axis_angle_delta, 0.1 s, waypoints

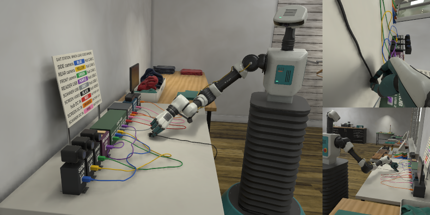R 497 -609 815, 8 -66 -74, 99 13 -1, 0, tips 15 36 124, 16 57 125, 6 44 72, -10 40 63, -21 39 57. Base. Camera 1624 -132 1325, -89 -35 -28, -37 93 2

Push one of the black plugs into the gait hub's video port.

position: -0.1 0.1 2.0; rotation: 0.25 0.82 0.51 7.8; gripper: 0.0; thumb: 0.4 3.1 -1.5; index: 0.6 -3.0 -1.5; middle: 0.0 0.0 -0.3; ring: 0.0 0.0 -0.3; little: 0.1 0.0 -0.2
base: 0.0 -0.1 0.0
